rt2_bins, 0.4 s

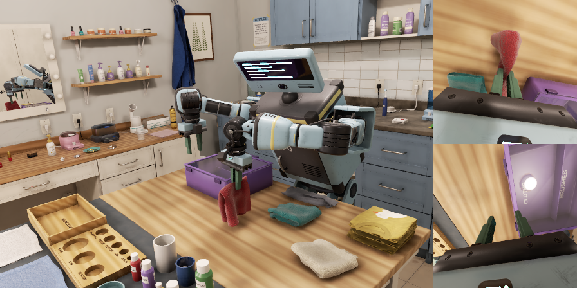R 499 -213 215, -1 -1 -100, -100 2 1, 43. L 544 82 149, 1 -7 -100, -1 -100 7, 10. Base. Camera 1298 904 619, -61 -74 -27, -76 65 -7

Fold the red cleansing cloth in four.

0 128 128 128 128 128 128 155 129 160 112 108 129 127 242 128 128 128
